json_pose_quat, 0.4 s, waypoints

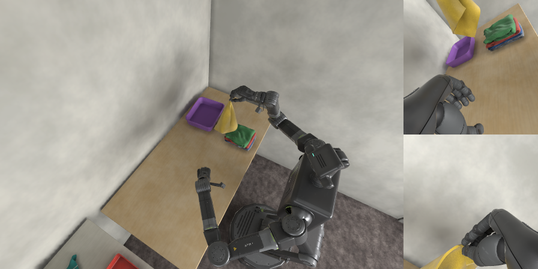R 530 -276 532, 64 0 -77, 77 0 64, 0, tips 16 40 125, 23 53 126, 4 53 126, -13 47 122, -28 49 109. L 492 94 202, 6 -13 -99, -42 89 -14, 41, tips 15 -19 124, 21 -75 125, 4 -74 125, -12 -75 122, -28 -77 109. Base. Camera 249 593 1383, 29 -52 -80, -87 -49 0
{"right": {"position": [0.530, -0.276, 0.532], "rotation": [0.242, 0.663, 0.665, 0.242], "gripper": 0.000, "thumb": [0.016, 0.040, 0.125], "index": [0.023, 0.053, 0.126], "middle": [0.004, 0.053, 0.126], "ring": [-0.013, 0.047, 0.122], "little": [-0.028, 0.049, 0.109]}, "left": {"position": [0.492, 0.094, 0.202], "rotation": [0.015, -0.219, 0.973, -0.069], "gripper": 0.041, "thumb": [0.015, -0.019, 0.124], "index": [0.021, -0.075, 0.125], "middle": [0.004, -0.074, 0.125], "ring": [-0.012, -0.075, 0.122], "little": [-0.028, -0.077, 0.109]}, "base": [0.000, 0.000, 0.000]}

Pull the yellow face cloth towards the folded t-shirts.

{"right": {"rotation": [0.242, 0.663, 0.665, 0.243], "thumb": [0.019, 0.075, 0.108], "index": [0.018, 0.031, 0.116], "middle": [0.005, 0.041, 0.121], "little": [-0.028, 0.048, 0.109]}, "left": {"middle": [0.004, -0.075, 0.125], "ring": [-0.013, -0.074, 0.122]}}
